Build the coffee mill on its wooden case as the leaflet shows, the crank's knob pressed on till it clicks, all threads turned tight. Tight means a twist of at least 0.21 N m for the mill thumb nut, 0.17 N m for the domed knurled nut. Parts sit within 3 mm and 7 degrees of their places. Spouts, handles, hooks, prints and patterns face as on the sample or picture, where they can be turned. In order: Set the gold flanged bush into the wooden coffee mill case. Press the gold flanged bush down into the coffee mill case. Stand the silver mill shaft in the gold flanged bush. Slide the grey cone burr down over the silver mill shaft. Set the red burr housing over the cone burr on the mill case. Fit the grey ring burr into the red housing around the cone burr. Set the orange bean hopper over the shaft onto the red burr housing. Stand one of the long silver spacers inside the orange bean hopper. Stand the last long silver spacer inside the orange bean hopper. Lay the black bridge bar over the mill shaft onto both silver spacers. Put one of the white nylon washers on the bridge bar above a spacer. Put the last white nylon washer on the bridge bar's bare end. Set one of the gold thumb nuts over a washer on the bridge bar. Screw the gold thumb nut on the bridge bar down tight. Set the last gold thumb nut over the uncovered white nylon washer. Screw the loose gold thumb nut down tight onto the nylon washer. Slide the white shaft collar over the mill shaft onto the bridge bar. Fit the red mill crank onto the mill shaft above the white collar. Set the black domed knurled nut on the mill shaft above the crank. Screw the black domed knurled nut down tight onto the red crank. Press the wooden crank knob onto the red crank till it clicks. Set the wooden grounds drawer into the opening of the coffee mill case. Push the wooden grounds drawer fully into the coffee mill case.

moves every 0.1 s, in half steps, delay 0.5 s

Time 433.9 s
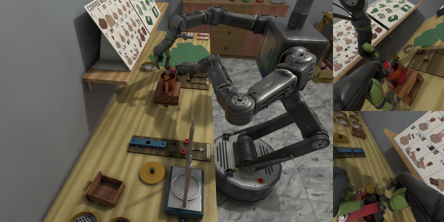C541 R497632495503600501412503453004t526538621i515571625m506544574r490540566l479539560e571587563 L521642482473594521575535443033t515486608i516421609m506456574r490460566l478461560e565609382

R465516515t498472503
R481516534t499479501
R512512543t499482500
R540508541t498483500
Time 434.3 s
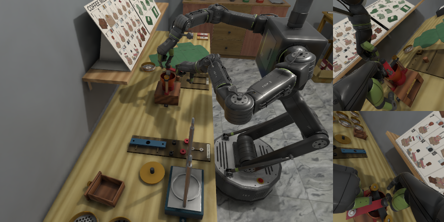C541 R501630493502600501412502453001t510542619i515571625m506544574r490540566l479539560e571586564 L522642483473594521575535443033t515486608i516421609m506456574r490460566l478461560e565609383

R553500518t503489501e516494542
R544494495t505509501e509488521
R520496475t505516500
R493500467t504515499
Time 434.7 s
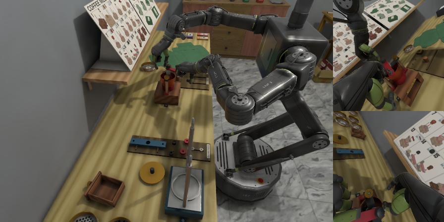C541 R493631493503600501412503453021t511521624i515571625m506544574r490540566l479539560e569587558 L522642482473594521575535443033t515486608i516421609m506456574r490460566l478461560e565609382

R469500474
R457500488t501505500
R460498509t499511499
R473498528t494517499
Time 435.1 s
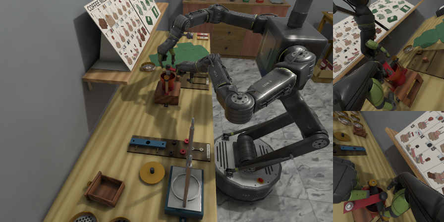C541 R502632498503600501412503453035t511507625i515571625m506544574r490540566l479539560e572586567 L522642483472594521575535443033t515486608i516421609m506456574r490460566l478461560e565609382

R499498542t491516498
R528500546t489509499
R545498529t486499500
R548500509t486489502
